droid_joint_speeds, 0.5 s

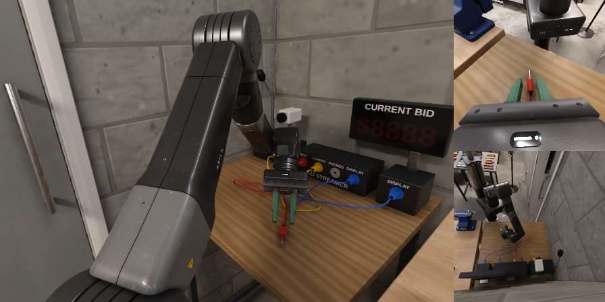R joints 9 57 70 -6 102 -6, 468 -152 42, -76 2 -64, 2 100 0, 30. Torso joints 464. Base. Camera -73 -157 420, 91 23 -35, 23 -97 -5

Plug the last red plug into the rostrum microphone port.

[0.01, 0.07, 0.02, 0.00, -0.07, 0.01, 0.90, 0.000, 0.000, 0.000, 0.000]
